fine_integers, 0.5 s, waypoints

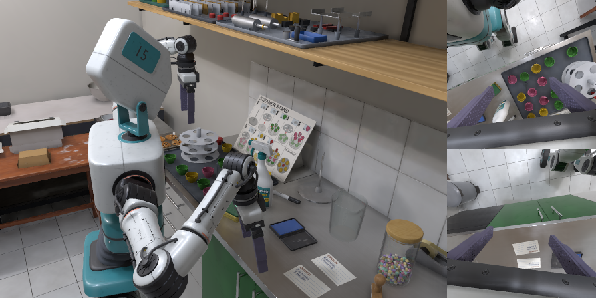R 336 -379 197, 20 -1 -98, 4 100 0, 128. L 284 251 350, 0 0 -100, 0 100 0, 128. Base. Camera 27 -1134 878, 25 86 -43, 96 -27 2
33596,-37881,19688,655,29431,-38,12800,28352,25054,34993,-24,31401,-31,12800,0,0,0

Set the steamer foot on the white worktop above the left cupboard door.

33567,-37879,19699,660,29403,-30,12800,28346,25052,34998,-22,31408,-4,12800,0,1,3029
